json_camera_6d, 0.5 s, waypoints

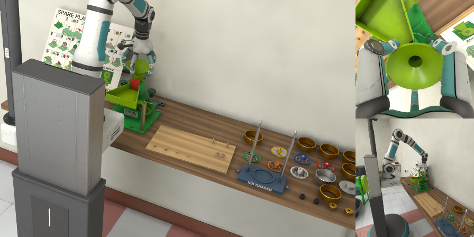R -170 -218 1957, -13 83 54, 36 -46 81, 104, tips 0 -63 146, 53 -17 146, 35 48 147, -34 47 146, -53 -18 146. Base. Camera 1119, 13 -84 -53
{"arm": {"position": [-0.170, -0.218, 1.957], "rotation": [-0.924, -0.302, 0.236, 0.358, -0.465, 0.810], "gripper": 0.104, "thumb": [0.000, -0.063, 0.146], "index": [0.053, -0.017, 0.146], "middle": [0.035, 0.048, 0.147], "ring": [-0.034, 0.047, 0.146], "little": [-0.053, -0.018, 0.146]}, "base": [0.000, 0.000, 0.000]}

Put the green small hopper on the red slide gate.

{"arm": {"position": [-0.169, -0.217, 1.957], "rotation": [-0.924, -0.301, 0.237, 0.359, -0.465, 0.809], "gripper": 0.089, "thumb": [0.000, -0.061, 0.147], "index": [0.051, -0.017, 0.146], "middle": [0.034, 0.046, 0.147], "ring": [-0.033, 0.045, 0.146], "little": [-0.051, -0.017, 0.146]}, "base": [0.000, 0.000, 0.000]}
